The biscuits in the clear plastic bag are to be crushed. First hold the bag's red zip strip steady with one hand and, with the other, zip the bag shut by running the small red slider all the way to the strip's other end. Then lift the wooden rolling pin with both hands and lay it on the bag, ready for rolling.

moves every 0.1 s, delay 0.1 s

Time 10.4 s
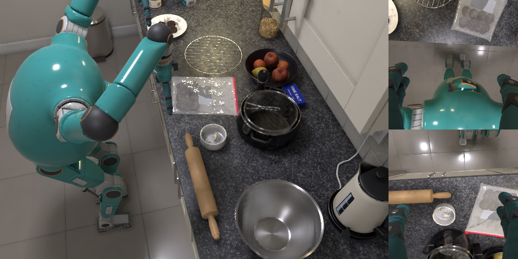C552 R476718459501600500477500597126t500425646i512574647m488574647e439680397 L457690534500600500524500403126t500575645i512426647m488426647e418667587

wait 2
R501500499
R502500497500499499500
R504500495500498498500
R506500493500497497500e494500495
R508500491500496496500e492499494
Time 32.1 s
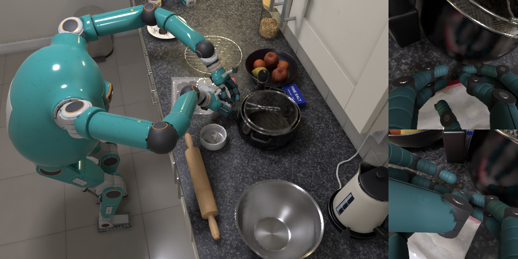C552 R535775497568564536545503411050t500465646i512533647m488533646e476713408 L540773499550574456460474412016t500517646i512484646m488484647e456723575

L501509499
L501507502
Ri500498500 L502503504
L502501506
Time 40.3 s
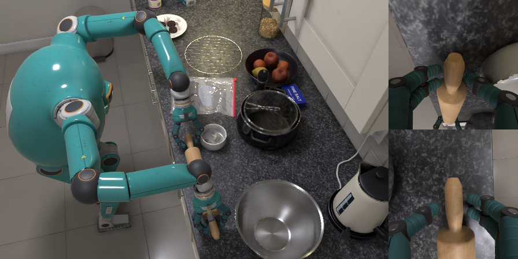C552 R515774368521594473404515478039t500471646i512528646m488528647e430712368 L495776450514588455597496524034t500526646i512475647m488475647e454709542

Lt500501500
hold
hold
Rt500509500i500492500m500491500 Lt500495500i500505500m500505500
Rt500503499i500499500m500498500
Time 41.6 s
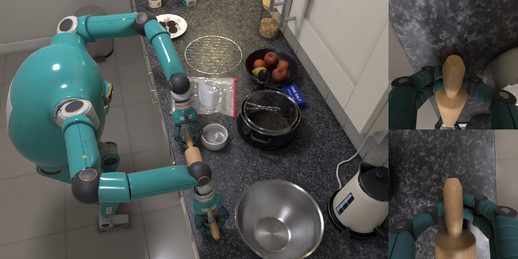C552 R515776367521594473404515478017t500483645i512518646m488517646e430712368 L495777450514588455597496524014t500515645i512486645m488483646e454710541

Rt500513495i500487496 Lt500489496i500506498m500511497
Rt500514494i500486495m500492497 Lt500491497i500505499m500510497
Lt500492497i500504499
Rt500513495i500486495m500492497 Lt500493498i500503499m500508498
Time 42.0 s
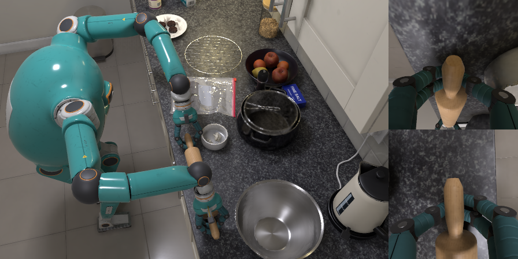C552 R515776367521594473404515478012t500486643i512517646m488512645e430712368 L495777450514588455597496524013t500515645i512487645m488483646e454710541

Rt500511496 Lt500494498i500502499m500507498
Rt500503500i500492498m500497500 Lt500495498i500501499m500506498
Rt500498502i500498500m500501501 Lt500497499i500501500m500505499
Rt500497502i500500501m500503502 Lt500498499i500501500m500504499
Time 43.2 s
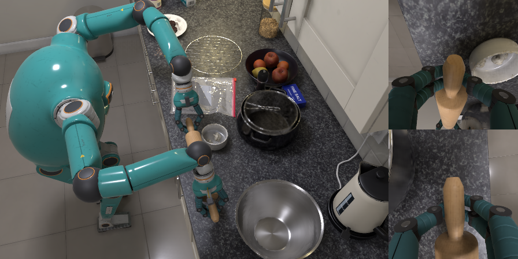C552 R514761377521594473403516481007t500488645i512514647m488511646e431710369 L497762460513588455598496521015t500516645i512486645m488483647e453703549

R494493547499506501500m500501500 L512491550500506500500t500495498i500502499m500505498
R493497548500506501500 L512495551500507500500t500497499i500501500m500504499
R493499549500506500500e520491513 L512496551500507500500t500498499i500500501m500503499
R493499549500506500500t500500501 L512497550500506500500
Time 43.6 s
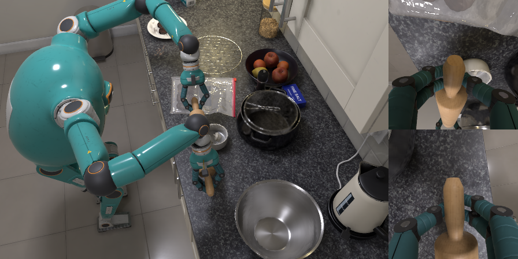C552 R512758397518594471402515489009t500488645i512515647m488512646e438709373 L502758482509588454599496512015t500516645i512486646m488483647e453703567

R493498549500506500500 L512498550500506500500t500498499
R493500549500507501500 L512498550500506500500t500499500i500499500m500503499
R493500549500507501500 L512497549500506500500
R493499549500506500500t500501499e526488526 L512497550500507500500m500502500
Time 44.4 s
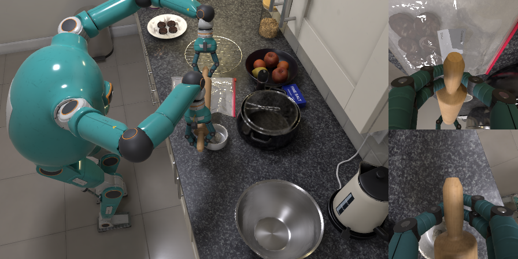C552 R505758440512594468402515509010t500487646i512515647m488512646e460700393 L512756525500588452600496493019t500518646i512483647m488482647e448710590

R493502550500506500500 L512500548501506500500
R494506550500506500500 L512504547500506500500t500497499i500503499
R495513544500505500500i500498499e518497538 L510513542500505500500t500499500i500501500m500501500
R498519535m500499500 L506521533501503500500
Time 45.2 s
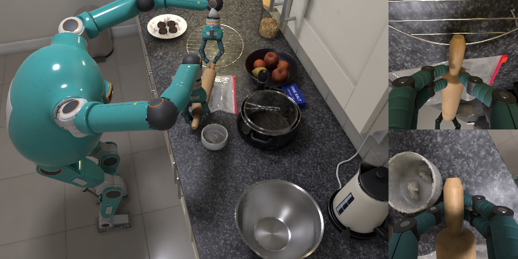C552 R502770471508594467403515519012t500486646i512517648m488513647e476700420 L518768554495588453598497482016t500517645i512484647m488484646e447719595

R500511502 L500511502
R500508501 L500509501
R500506500 L500507500
R500504500 L500506500
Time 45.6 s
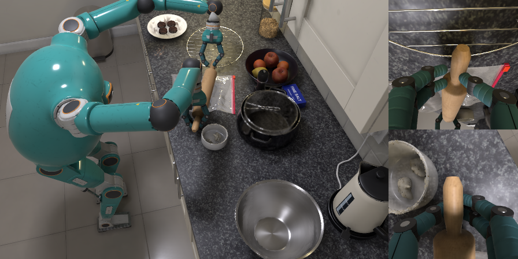C552 R502775472508594467403515519012t500486646i512516647m488513647e477702421 L518772555495588453598496482016t500517645i512484647m488484646e447722596

R500503500
R500501500 L499506501t500501501
hold
hold
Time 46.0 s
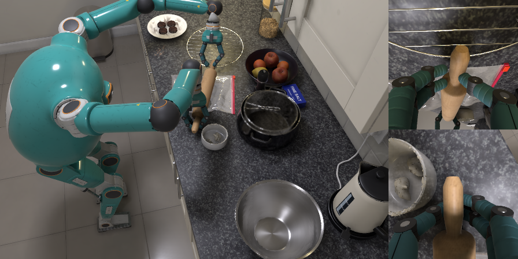C552 R502776472508594467403515519011t500486646i512516647m488513647e477703421 L518772555496588453598495482015t500516645i512484647m488484646e447722596

hold
hold
L500502501t500504502i500498500m500498501
L500499500t500514502i500490500m500489501
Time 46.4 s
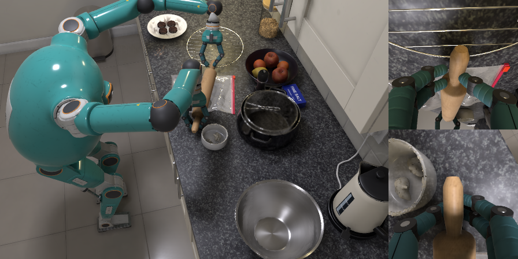C552 R502776472508594467403515519011t500486645i512515647m488513647e477703421 L518772555496588453598495482016t500517645i512484647m488484646e447722596

L501498497t500515501i500490500m500490500
L502497494500501500500t500512500
L502497493t500502499
L502500493t500497499
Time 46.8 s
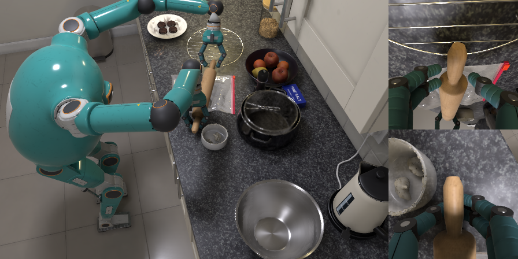C552 R502776472508594467403515519011t500486646i512516647m488513647e477703421 L519771553495588453598496482040t500532646i512474647m488475647e448722594

L502503495
L501506497
L500509499
L500512500
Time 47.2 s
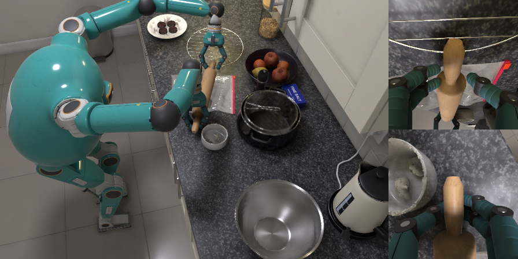C552 R502776472508594467403515519011t500486645i512516647m488513647e477703421 L519773552495588453598496482038t500528646i512474647m488474647e449722593

L500511500
L500509500
L500506500
L500504500
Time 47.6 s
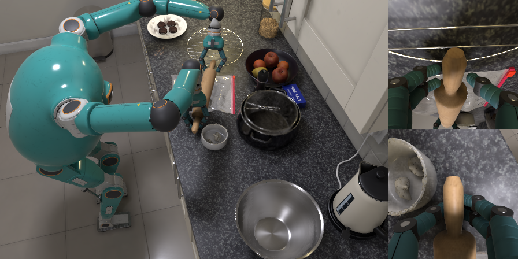C552 R502776472508594467403515519011t500486645i512516647m488513647e477703421 L519777552495588453598496481037t500528646i512474647m488474647e449724593

L500502500
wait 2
Lt500491500i500509500m500508500
Lt500488500i500512500m500512500
Lt500494500i500505500m500505500
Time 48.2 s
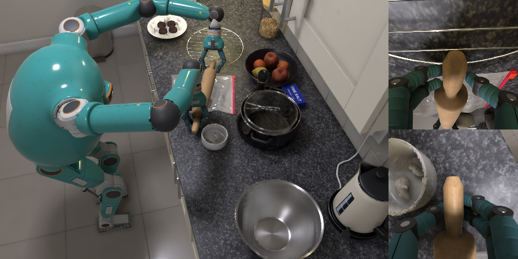C552 R502776472508594467403515519011t500486646i512516647m488513647e477703421 L519778552495588453598496481030t500524646i512477647m488477647e449725593

Lt500494498i500505499m500505499
Lt500487495i500511497m500511497
Lt500480491i500516494m500516494
Lt500482492i500514494m500516494
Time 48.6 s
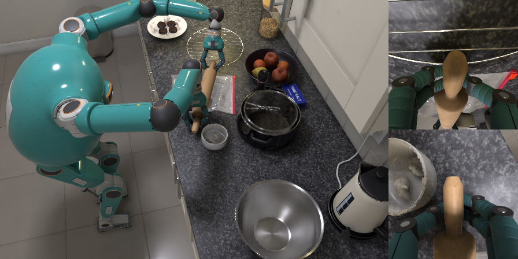C552 R502776472508594467403515519011t500486646i512516647m488513647e477703421 L519778552495588453598496481010t500513643i512488645m488485646e449725593

Lt500487494i500510496m500515494
Lt500496500i500504500m500510497
Lt500501502i500500502m500502500
Lt500506504i500495503m500497502
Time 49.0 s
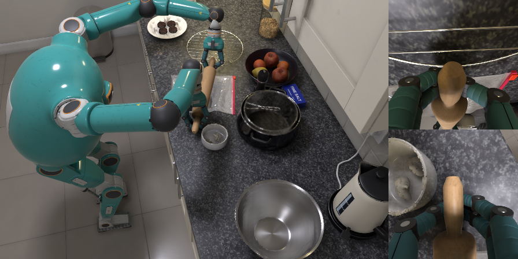C552 R502776472508594467403515519011t500486646i512516647m488513647e477703421 L519778552495588453598496481000t500504640i512496643m488494644e449725593

Lt500507503i500494502m500496502
Lt500504503i500496502m500498502
Lt500501501m500501500
hold
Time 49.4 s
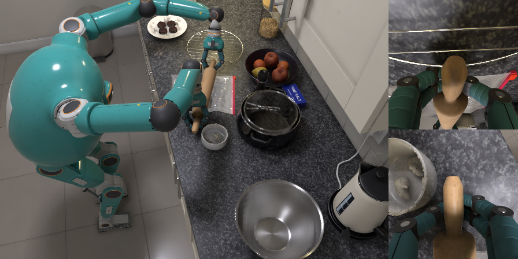C552 R502776472508594467403515519011t500486646i512516647m488513647e477703421 L519778552495588453598496481004t500510645i512490645m488488647e449725593

hold
R500497500 L500497500t500501500m500502499
R500494500 L500494500i500499500
R499488500 L499488500m500501499
R499483500 L498482500
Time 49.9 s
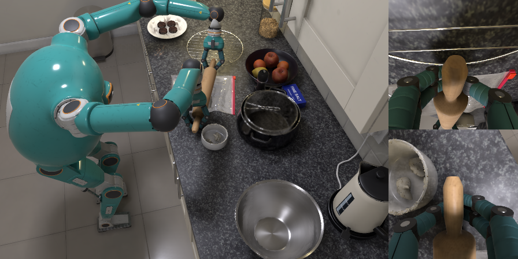C552 R502775472508594467403515519011t500486646i512516647m488513647e477703421 L520777552495588453598496481005t500511645i512490646m488488647e449725593

R498478500500499500500 L495477501
R496476500500498500500 L492475501500499500500
R493476501499497500500 L486476502500497500500
R490478501499496500500 L479478503500496501500
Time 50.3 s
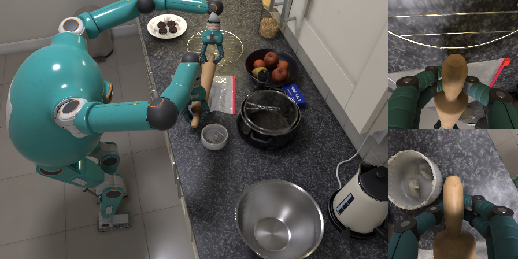C552 R502766471509594467403515518011t500486646i512516647m488513647e475699420 L518768552495588453598496482007t500512645i512489646m488487647e448720595

R489483501500496500500 L477483503500496501500e480486524
R489490501500496500500e495492497 L477489503500496500500e480488523
R492495500500497500500e496494499 L483495502500497500500e484493516
L492498501
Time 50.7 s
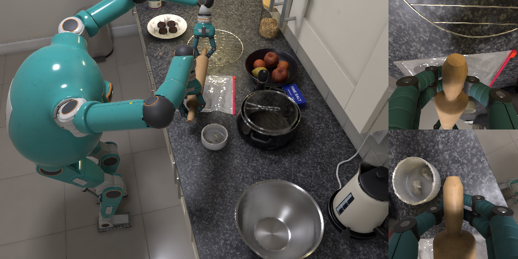C552 R497759472511594468402516512011t500486646i512516647m488513647e473695419 L509761553498588453599496488007t500512645i512489646m488487647e440714605

L498499500
L500499500499500501500
L500499500
L500500500500500500500
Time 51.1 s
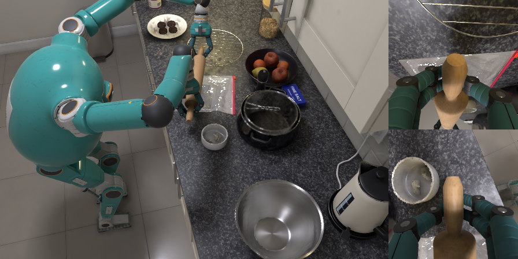C552 R497759472511594468402515511011t500486646i512516647m488513647e473695418 L507761553498588453599496490007t500512645i512489646m488487647e438714607

R498501501500499500500 L496501501500499500500
R494503502500498500500 L489503502500498500500
R491508502500497500500 L482508503500497500500
R489514503500496500500 L479513504500496500500
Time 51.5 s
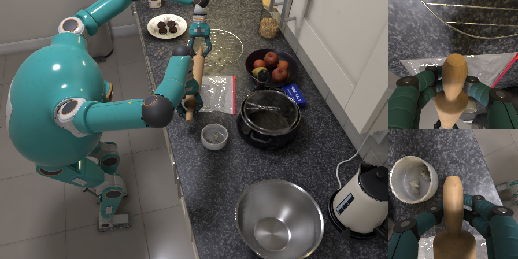C552 R495760472511594468402515510011t500486646i512516647m488513647e473695419 L505762553499588453600497491007t500512645i512489646m488487647e436714609

R490519502500496500500 L481518503500496500500
R493521502 L486520503
R496520501500499500500 L491518502500499500500
R497517500500499501500 L495515501
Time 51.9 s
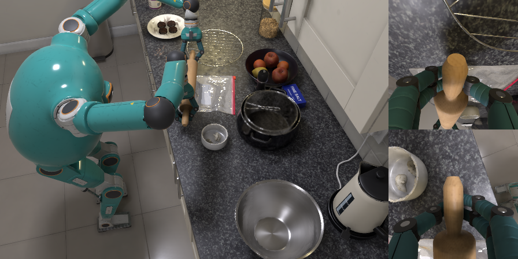C552 R492767473513594468401516505011t500486646i512516647m488513647e474698419 L497769555501588453600496496007t500512645i512489646m488487647e430715616

R499513500 L498511500
R499509500 L500509500
R499507500 L500507500
R500507500t500496500i500501500m500503500 L500506501
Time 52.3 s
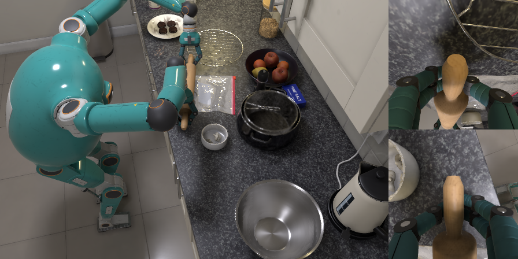C552 R491773473513594468401515504010t500487645i512515647m488513647e476700420 L496775555502588453600496496007t500512645i512489646m488487647e429718617

Ri500502500 L500504500500499500500t500503501i500497501m500498500
Rm500503500
R500500500i500501500 L500501500
hold
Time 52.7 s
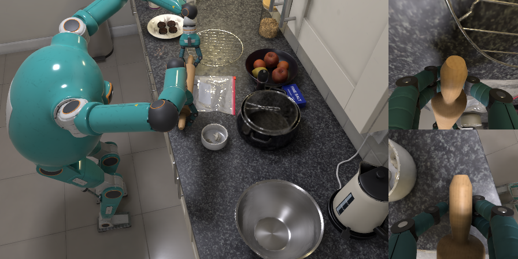C552 R491775473513594468401515504015t500484645i512516647m488515647e476701420 L496776555502588453600496497010t500514645i512488647m488487646e429718617

Lt500501500i500499500
hold
hold
hold
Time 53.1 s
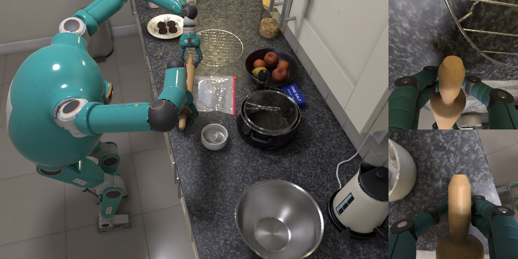C552 R491775473513594468401515504016t500483645i512516647m488516647e476701420 L496777555502588453600496497012t500515646i512486647m488486647e429719617

hold
hold
hold
hold
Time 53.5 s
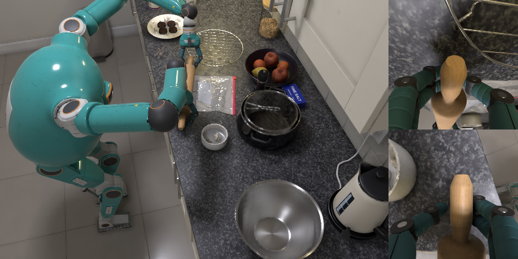C552 R491775473513594468401515504016t500483645i512516647m488516647e476701420 L496777555502588453600496497012t500515646i512486647m488486647e429719617

hold
hold
hold
hold
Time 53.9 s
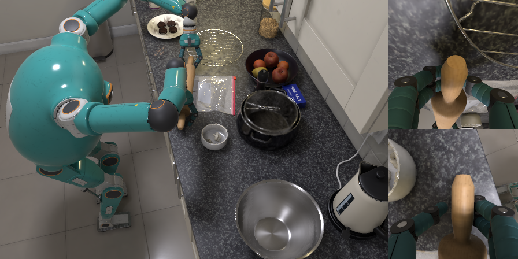C552 R491775473513594468401515504016t500483645i512516647m488516647e476701420 L496777555502588453600496497012t500515646i512486647m488486647e429719617

hold
hold
hold
hold
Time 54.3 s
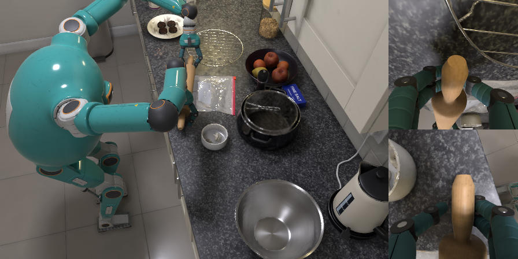C552 R491775473513594468401515504016t500483645i512516647m488516647e476701420 L496777555502588453600496497012t500515646i512486647m488486647e429718617

hold
hold
hold
hold
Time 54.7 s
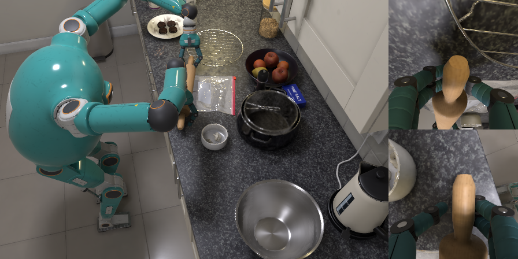C552 R491775473513594468401515504016t500483645i512516647m488516647e476701420 L496777555502588453600496497012t500515646i512486647m488486647e429718617

hold
hold
hold
hold
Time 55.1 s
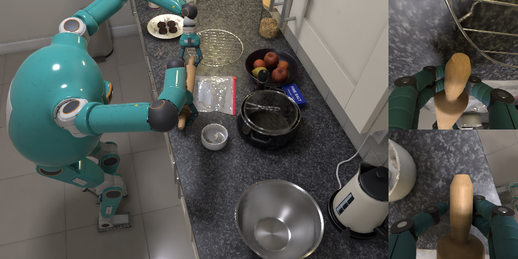C552 R491775473513594468401515504016t500483645i512516647m488516647e476701420 L496777555502588453600496497012t500515646i512486647m488486647e429718617

hold
hold
hold
Rt500491500i500508500m500508500 Lt500508500i500492500m500492500
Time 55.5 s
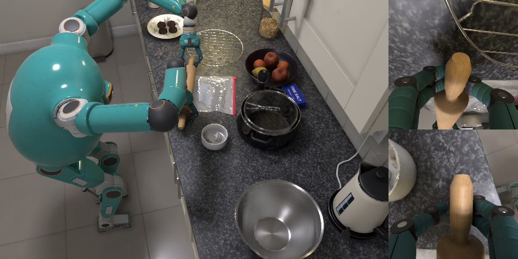C552 R491775473513594468401515504016t500483645i512516647m488516647e476701420 L496777555502588453600496497012t500515646i512486647m488486647e429718617

Rt500486500i500514500m500514500 Lt500516500i500484500m500484500
hold
Lm500491500
hold
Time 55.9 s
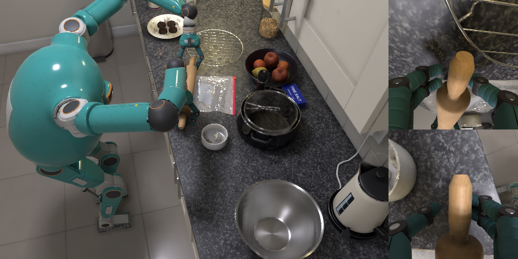C552 R491775473513594468401515504038t500472645i512527647m488527647e476701420 L496777555502588453600496497037t500528646i512474647m488474647e429718617

hold
hold
hold
hold
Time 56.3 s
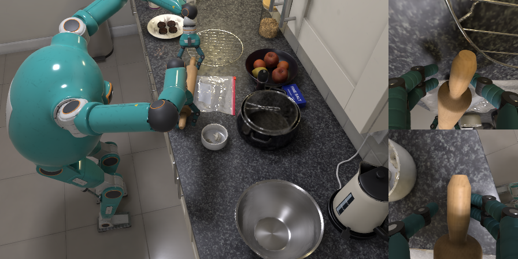C552 R491775473513594468401515504044t500469645i512530647m488530647e476701420 L496777555502588453600496497044t500531646i512470647m488470647e429718617

hold
hold
hold
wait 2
R498501500t500495500i500505500m500505500 L502500500t500505500i500495500m500495500
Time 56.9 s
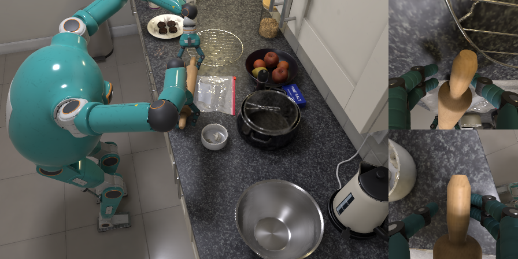C552 R491775473513594468401515504044t500469645i512530647m488530647e476701420 L496777555502588453600496497044t500531646i512470647m488470647e429718617

R496501500 L505500500
R496501500 L506500500
R497499500t500498500 L504499500
R498494501 L502494501
